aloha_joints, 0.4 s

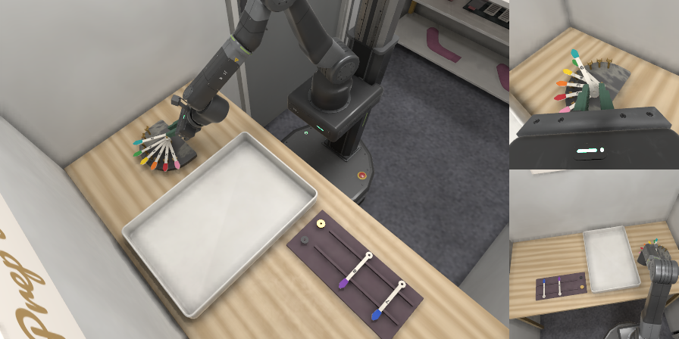R joints 15 40 86 105 -28 95, 624 -241 942, 50 -60 -62, -76 -65 1, 17. Torso joints 441. Base. Camera 834 492 1864, -29 -39 -87, -73 68 -7
[0.268, 0.695, 1.503, 1.836, -0.482, 1.665, 0.16, 0.441, 0.000, 0.000, 0.000]

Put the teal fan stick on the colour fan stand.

[0.317, 0.791, 1.441, 1.711, -0.467, 1.795, 0.00, 0.441, 0.000, 0.000, 0.000]
